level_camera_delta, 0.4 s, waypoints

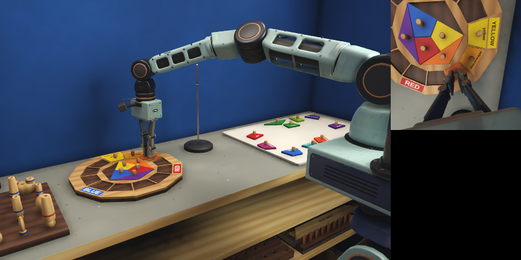R -167 408 1066, -1 100 0, -71 -1 71, 11. Base. Camera 448, 0 30 95, 100 2 0

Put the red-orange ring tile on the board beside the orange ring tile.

R500500500500500500517 B500500500
